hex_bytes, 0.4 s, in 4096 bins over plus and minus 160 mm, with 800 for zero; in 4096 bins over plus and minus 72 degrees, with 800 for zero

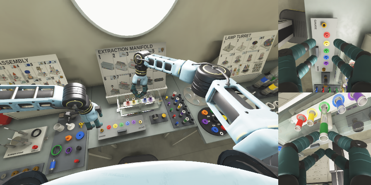R -2 538 359, -9 93 -37, 97 0 -24, 11, tips 19 -15 130, 19 12 131, -19 8 129, -19 -6 128. L -210 512 188, 0 100 0, -21 0 98, 31, tips 19 23 131, 19 -23 131, -19 -23 131, -19 23 131. Base. Head -5 55. Camera 717, 0 82 57, 100 0 0

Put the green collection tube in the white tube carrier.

87F80D943800800800FFF800800800800800800800800800800800800800800800800800800BA8800800800800800800800800800800800800800800800800800
